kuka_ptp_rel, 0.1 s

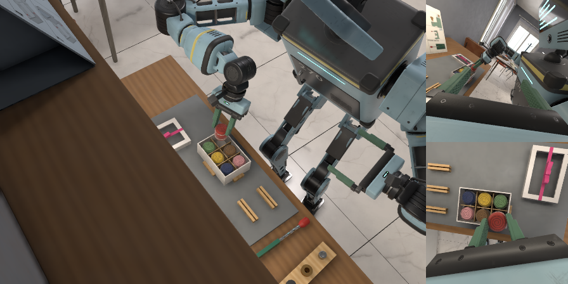R joints 117 42 -87 134 -110 89 81, 429 -133 122, 35 6 -94, 18 -98 0, 39. L joints 47 40 18 128 -50 82 -12, 354 220 310, -1 -100 -7, -94 -2 34, 110. Torso joints 379. Camera 1011 357 1232, -40 -36 -84, -70 71 3

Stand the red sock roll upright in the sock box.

R: PTP_REL {A1 -0.29, A2 0.02, A3 -0.20, A4 0.02, A5 -0.43, A6 -0.14, A7 0.03}
R: GRIP(29.0)
